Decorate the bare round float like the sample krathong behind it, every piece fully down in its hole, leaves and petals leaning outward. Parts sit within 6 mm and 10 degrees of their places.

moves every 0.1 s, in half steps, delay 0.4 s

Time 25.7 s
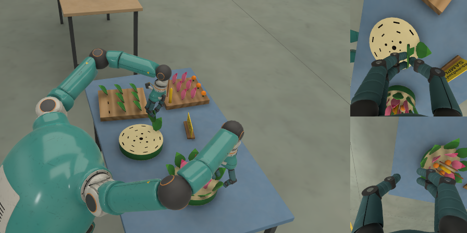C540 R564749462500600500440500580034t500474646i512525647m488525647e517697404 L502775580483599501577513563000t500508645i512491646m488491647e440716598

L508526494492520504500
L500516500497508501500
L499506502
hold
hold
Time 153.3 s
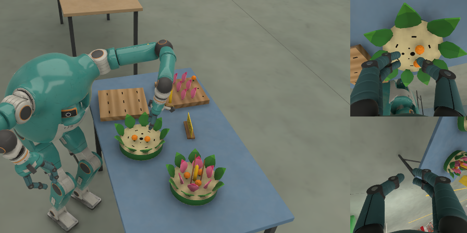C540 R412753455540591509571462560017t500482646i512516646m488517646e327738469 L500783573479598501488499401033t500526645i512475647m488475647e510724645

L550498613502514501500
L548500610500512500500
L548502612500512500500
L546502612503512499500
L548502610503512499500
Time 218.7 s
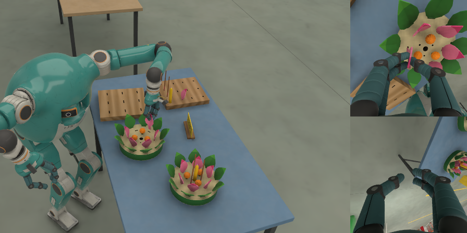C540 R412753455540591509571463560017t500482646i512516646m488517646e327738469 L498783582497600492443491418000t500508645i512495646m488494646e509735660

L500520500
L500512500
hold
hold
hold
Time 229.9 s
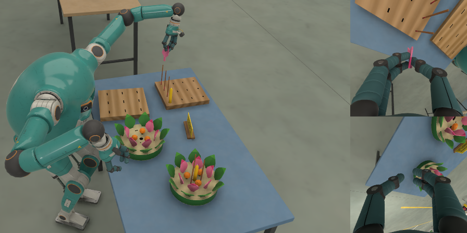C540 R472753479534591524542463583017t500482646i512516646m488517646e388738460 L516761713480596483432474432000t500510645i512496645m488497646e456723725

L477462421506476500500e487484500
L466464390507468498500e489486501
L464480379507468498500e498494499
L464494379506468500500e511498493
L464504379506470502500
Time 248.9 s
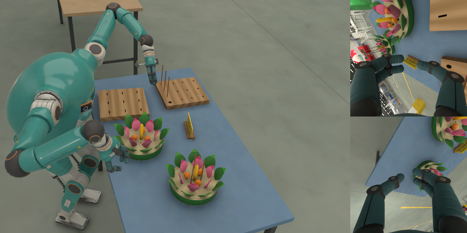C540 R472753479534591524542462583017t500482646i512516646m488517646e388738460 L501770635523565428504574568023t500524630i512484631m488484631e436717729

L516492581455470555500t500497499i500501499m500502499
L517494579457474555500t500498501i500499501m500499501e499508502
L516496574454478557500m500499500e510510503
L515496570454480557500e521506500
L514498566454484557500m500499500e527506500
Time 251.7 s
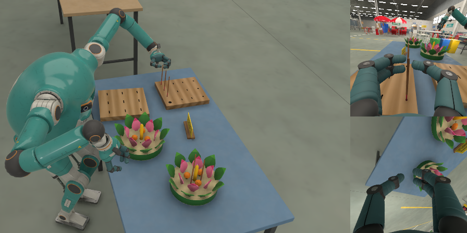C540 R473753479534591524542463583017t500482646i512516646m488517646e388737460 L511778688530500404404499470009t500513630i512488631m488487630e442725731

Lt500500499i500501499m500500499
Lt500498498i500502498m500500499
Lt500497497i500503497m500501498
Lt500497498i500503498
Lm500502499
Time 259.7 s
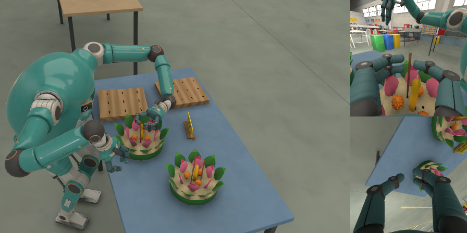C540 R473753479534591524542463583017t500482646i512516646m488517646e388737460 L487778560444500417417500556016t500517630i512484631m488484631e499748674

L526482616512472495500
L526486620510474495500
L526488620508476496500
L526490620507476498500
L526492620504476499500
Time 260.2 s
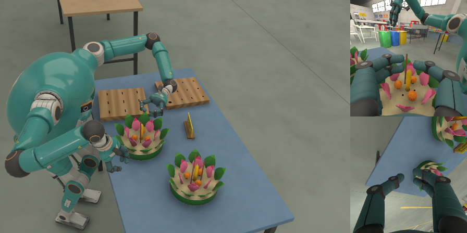C540 R473753479534591524542462583017t500482646i512516646m488517646e388738460 L494770577455508411411498545016t500517630i512484631m488484631e492737693

L528492621503476499500
L526492620500476500500
L527492618498476499500
L526494620496476499500
L528496621494474498500
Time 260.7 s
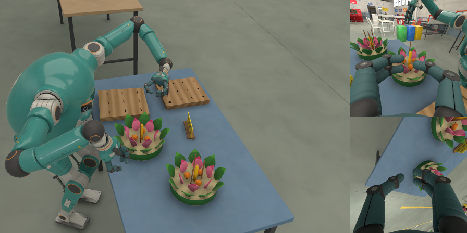C540 R473753479534591524542462583017t500482646i512516646m488517646e388738460 L501767610479515403402499521016t500517630i512484631m488484630e469728718

L528498621492474499500e441492519
L526498620491474501500e449498515
L525500611487472500500e461498510
L524504602485472499500e470498507
L516512573488478498500
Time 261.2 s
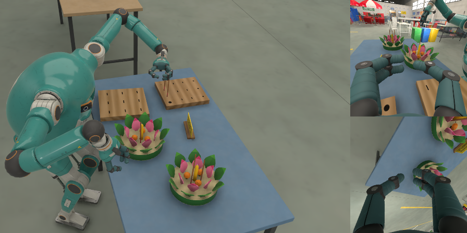C540 R473753479534591524542462583017t500482646i512516646m488517646e388738460 L509765643503513401400500497016t500517630i512484631m488484630e447723729

L510518541490484497500
L505516516495492496500
hold
L501502498500500500500
hold
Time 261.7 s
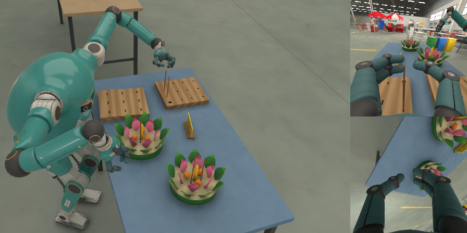C540 R472753479534591524542463583017t500482646i512516646m488517646e388738460 L515766671526503404404498474016t500517630i512484631m488484631e437723731

hold
hold
hold
L499500497
hold
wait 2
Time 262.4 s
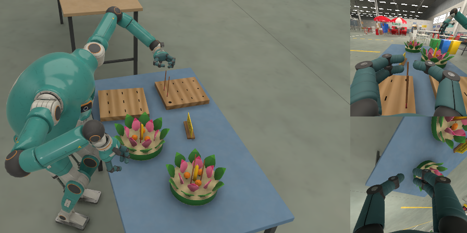C540 R473753479534591524542463583017t500482646i512516646m488517646e388738460 L516768673530500405405499470016t500517630i512484631m488484631e438723731

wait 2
L499514502
L497530503
L497546503
L499550502t500495500i500505500m500504500
L502540501t500494500m500505500
L500526500i500506500m500505500
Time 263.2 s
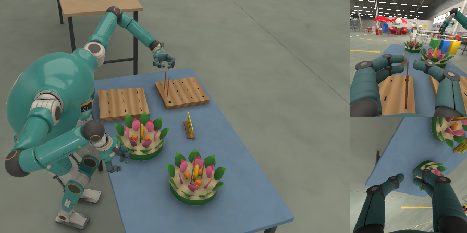C540 R472753479534591524542463583017t500482646i512516646m488517646e388737460 L515769673530500405405499470016t500517630i512484631m488484631e439723731

L500512500t500496500i500506500m500505500
L500506500t500497500i500506500m500505500
Lt500497500i500506499m500505500
L500502500t500496500m500505500
L500502500t500500499i500501499m500500499
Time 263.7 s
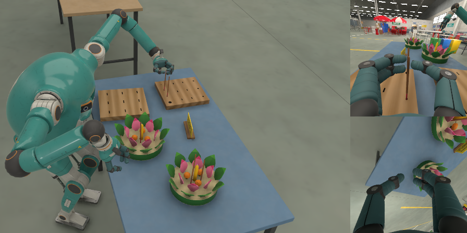C540 R473753479534591524542463583017t500482646i512516646m488517646e388738460 L515779674530500404404499470007t500512630i512488631m488488631e446726730

Lt500498498i500503498m500501499
Lt500497497m500501498
Li500504498m500502499
hold
hold
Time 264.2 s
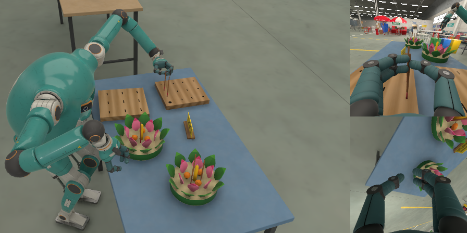C540 R473753479534591524542463583017t500482646i512516646m488517646e388738460 L515780674530500405405499470000t500510631i512493632m488493631e446726730

L497496501501500498500
L497490501
L497484501
L500488500
hold
hold
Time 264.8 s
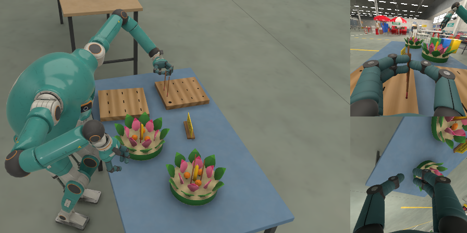C540 R473753479534591524542463583017t500482646i512516646m488517646e388738460 L515780674530500405405500470000t500510630i512493631m488493630e446726730

L500500500
L500496500
L500482500
L498464499
L498442499
L499424497
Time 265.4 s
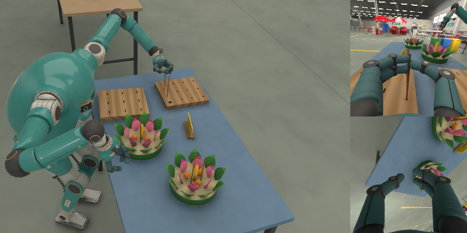C540 R473753479534591524542463583017t500482646i512516646m488517646e388738460 L515778674530500405405500470000t500510630i512493631m488493630e444725730

L496402486500504500500e447490508
L490390472498510499500
L479404441498514499500
L471430409500518500500
L466458390500518500500
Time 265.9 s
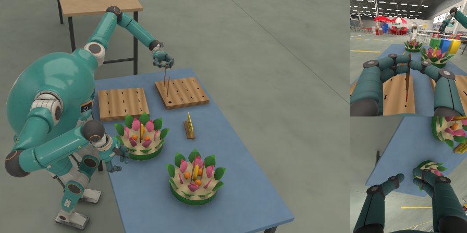C540 R473753479534591524542463583017t500482646i512516646m488517646e388738460 L515766674530500405405500470000t500510630i512493631m488493630e436722731

L463480381500518500500e523508499
L460496378500518500500
L460504378498516499500
L460512376500516500500
L462518376500516500500
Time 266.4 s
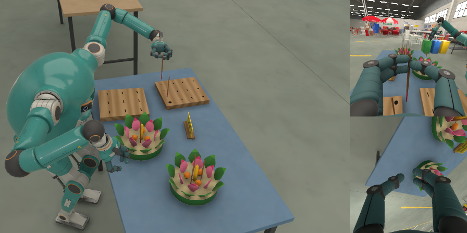C540 R472753479534591524542463583017t500482646i512516646m488517646e388737460 L509744655517500402402500483000t500510630i512493631m488493630e431720732

L462522378500514500500
L463524381500514500500
L463528381500516500500
L463534381500516500500e610522433
L464538383500516500500
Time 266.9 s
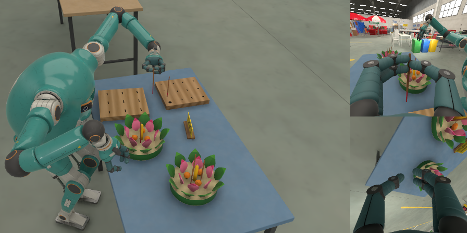C540 R472753479534591524542463583017t500482646i512516646m488517646e388737460 L498745621502500400400500498000t500510630i512493631m488493630e446722729

L464542385503516499500
L469552402502516501500
L477556423500516500500
L489552456498510499500
L495542484500504500500
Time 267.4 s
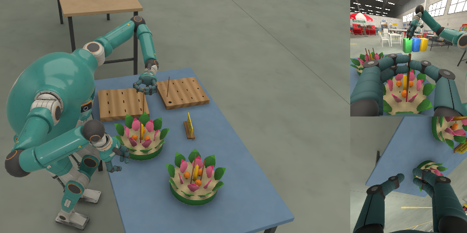C540 R473753479534591524542463583017t500482646i512516646m488517646e388737460 L488753588486499401401501514000t500510630i512493631m488493630e475729713

L499522497
hold
hold
hold
hold
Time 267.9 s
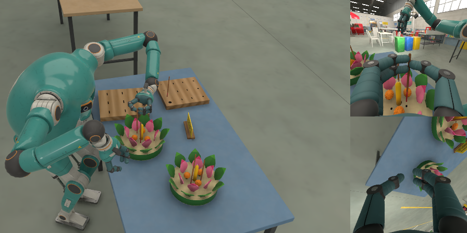C540 R473753479534591524542463583017t500482646i512516646m488517646e388737460 L482767570475499403403501525000t500510630i512493631m488493630e490741696

L501500503
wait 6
L500506500
L499514502
L499518502
L500518500
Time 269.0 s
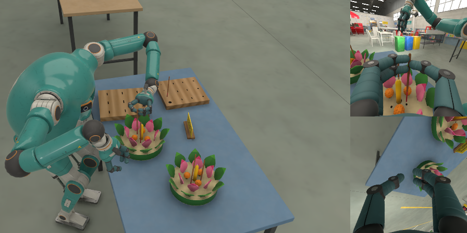C540 R473753479534591524542463583017t500482646i512516646m488517646e388738460 L482768571475500403403501525000t500510630i512493631m488493630e490741696

L500516500
L500512500
L500508500
L500506500
Lt500496497m500501500
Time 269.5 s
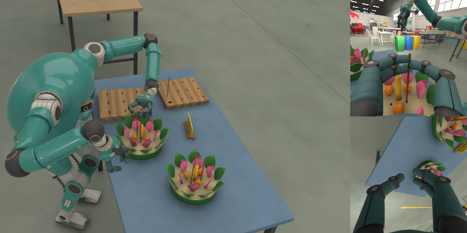C540 R473753479534591524542463583017t500482646i512516646m488517646e388738460 L482771571475500403403501525000t500510630i512493631m488493630e490743696

hold
hold
L500506500
L500512500
L502520501
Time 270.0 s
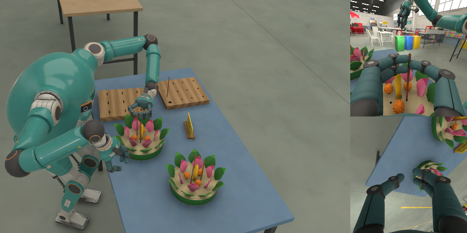C540 R473753479534591524542463583017t500482646i512516646m488517646e388738460 L482773571475500403403501525000t500510630i512493631m488493630e490744696

L502522501t500497498i500503498
L500516500t500499500i500501500m500501500
L500508500t500501500i500499500m500499500
Lt500502500i500498500m500497500
Lt500506500i500492500m500493500
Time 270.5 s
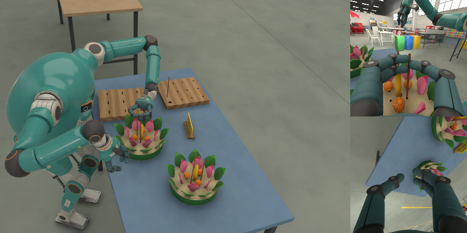C540 R473753479534591524542463583017t500482646i512516646m488517646e388738460 L483776571475500403403500525000t500510630i512493632m488493631e491746696

Lt500507500i500491499m500492500
hold
hold
L503490509
L507478523
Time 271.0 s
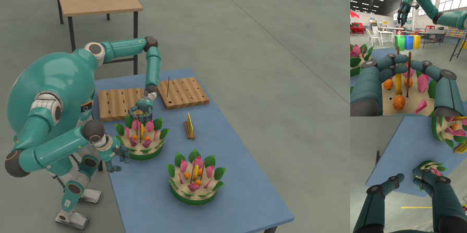C540 R473753479534591524542463583017t500482646i512516646m488517646e388738460 L483778571475500403403501525007t500513630i512489631m488489631e491747695

L509466537
L512460546500498500500
L525460565500496500500
L536464585500494500500
L543470600499494502500
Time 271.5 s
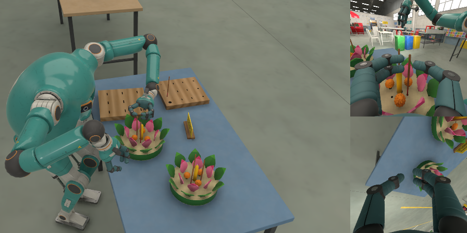C540 R473753479534591524542463583017t500482646i512516646m488517646e388738460 L483776573475500403403501525016t500517630i512484631m488484631e490745697

L546478605499494502500
L549484608500492500500
L549488608500492500500
L548490606499494502500
L548492606499494502500
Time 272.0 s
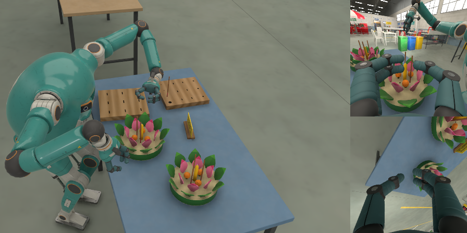C540 R472753479534591524542462583017t500482646i512516646m488517646e388738460 L492765596480500402402500520016t500517630i512484631m488484631e477732712

L550494606500494500500
L549496608500494500500
L549498608499494502500
L548500606499494502500
L544508596498492499500
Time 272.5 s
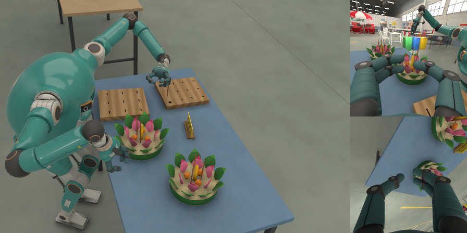C540 R473753479534591524542462583017t500482646i512516646m488517646e388738460 L505762626487500401401499513016t500517630i512484631m488484631e461727723

L539516582498492499500
L523524552498494499500
L510528522
L503518503
hold
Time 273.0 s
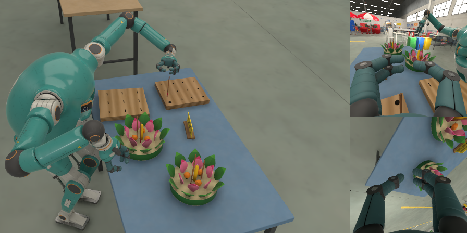C540 R473753479534591524542463583017t500482646i512516646m488517646e388738460 L517763654494500400400498506016t500517630i512484631m488484631e457727726

hold
L500500500
hold
hold
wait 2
L500516500
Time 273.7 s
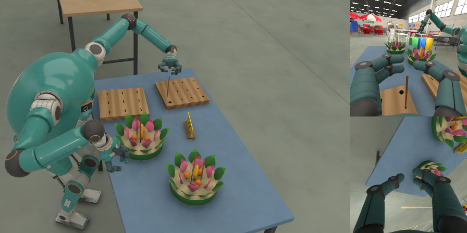C540 R473753479534591524542463583017t500482646i512516646m488517646e388738460 L520767659495499400400498505016t500517630i512484631m488484631e459729725

L500532500
L500546500
L499552502t500494500i500504500m500504500
L500542500i500505500m500505500
L500526500t500494500i500505500m500505500
L500512500t500496500i500505500m500505500
L500506500t500497500i500505500m500505500
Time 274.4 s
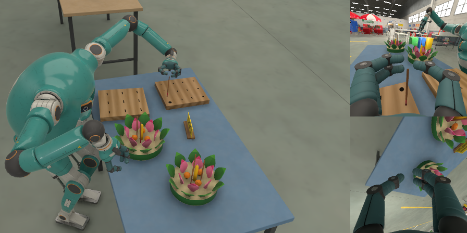C540 R473753479534591524542463583017t500482646i512516646m488517646e388738460 L520773659495499400400499505016t500517630i512484631m488484631e461732724

Lt500497500i500505500m500505500
L500502500t500496500i500505500m500505500
L500502500t500500499i500501500m500501500
Lt500498498i500501499m500502498
Lt500497497i500501498m500503497
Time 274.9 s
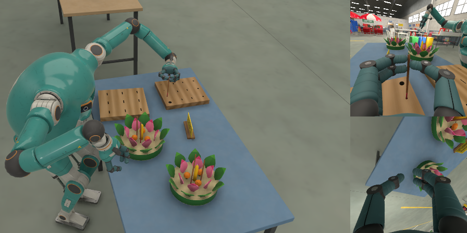C540 R473753479534591524542463583017t500482646i512516646m488517646e388738460 L519780659495499400400498505002t500510630i512490631m488491631e464734723

Lt500498498
Lt500497498i500502499m500504498
L498498499501498498500
L497496501
L497488501501500498500
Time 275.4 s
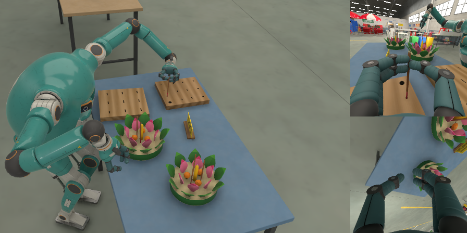C540 R473753479534591524542463583017t500482646i512516646m488517646e388738460 L520780659495499400400499505000t500509629i512494630m488492631e464735723

L498484499t500499500i500501500
L500488500
L500496500
Lm500501500
hold
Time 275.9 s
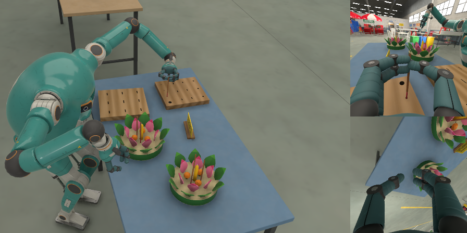C540 R473753479534591524542463583017t500482646i512516646m488517646e388738460 L519779659496500400400500504000t500506628i512495629m488496629e463734723

L500502500t500499500
L500510500t500498499m500502499
L500518500m500501499
L500514500t500502500i500498500m500498500
Lt500507501i500493501m500492501
Lt500511501i500489501m500489501
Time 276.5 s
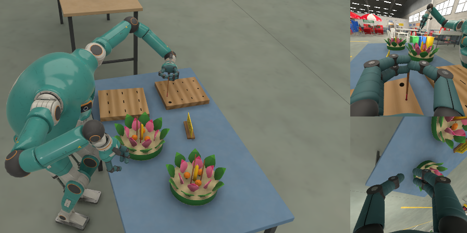C540 R473753479534591524542463583017t500482646i512516646m488517646e388738460 L519778659496500400400500504000t500506628i512495630m488496630e462733724

Lm500490501
hold
hold
hold
L500498500
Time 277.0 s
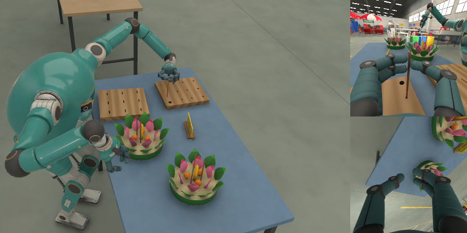C540 R472753479534591524542463583017t500482646i512516646m488517646e388738460 L519780659496500400400500504008t500514629i512488630m488488630e463734723

L500488500
L500474500
L500458500
L500448500
L500454500
L500468500
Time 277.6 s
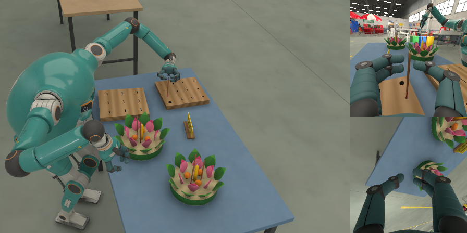C540 R473753479534591524542463583017t500482646i512516646m488517646e388738460 L519779659496500400400500504016t500517629i512484631m488484631e463734723

L500482500
hold
hold
hold
hold
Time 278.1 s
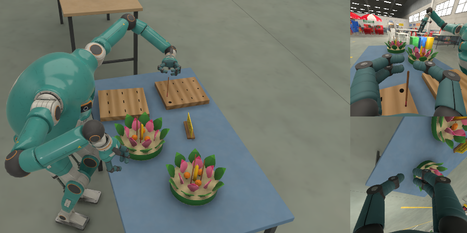C540 R472753479534591524542463583017t500482646i512516646m488517646e388738460 L519768659496500400400500504016t500517629i512484631m488484631e458729725

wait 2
L497516495503500499500
L497530491505500497500
L499544491505500497500
L499550496t500495501i500504500m500505500
L501542498t500494501i500505500
L500526500t500495500i500505500m500505500
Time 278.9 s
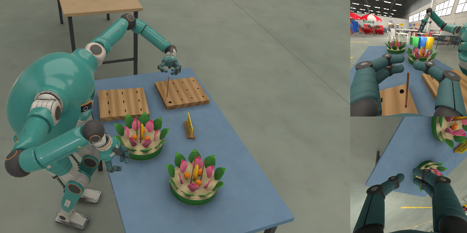C540 R472753479534591524542463583017t500482646i512516646m488517646e388738460 L519769659496501400400500504016t500517629i512484631m488484631e458729725

L500514500t500496500i500505500m500506500
L500506500t500497500i500505500m500505500
L500502500t500497500i500505500m500506500
L500502500i500505500m500502500
Lt500499498i500501499m500502498
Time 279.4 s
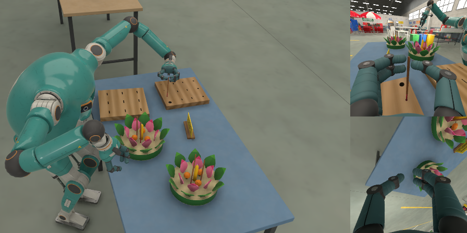C540 R473753479534591524542463583017t500482646i512516646m488517646e388738460 L519779658496503400400501504007t500512630i512488631m488488631e462733724

Lt500498497m500502497
Li500500498m500502498
Lt500496498i500502499m500503499
hold
L501500504497500501500
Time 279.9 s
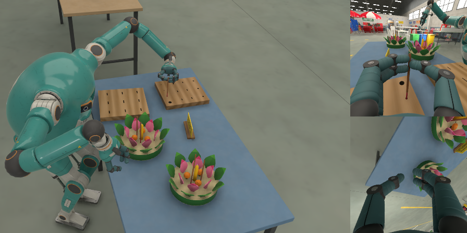C540 R473753479534591524542463583017t500482646i512516646m488517646e388738460 L519780658496503400400501504000t500510630i512493631m488493632e462734724

L503498509495500503500
L502490507495500503500
L499484502
L500488500
hold
